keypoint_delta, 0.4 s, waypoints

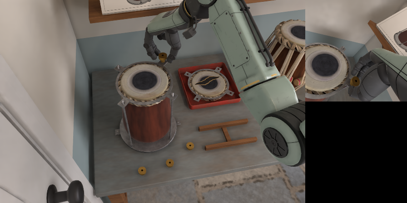R 16 504 568, 0 100 0, -86 0 52, 29, tips 19 32 148, 31 80 150, 8 81 150, -13 49 75. Base. Camera 795, -2 79 61, 100 3 0

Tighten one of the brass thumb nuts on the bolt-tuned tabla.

R500500502511500531489500471t500500500i500500500m500500500r500500503 B500500500
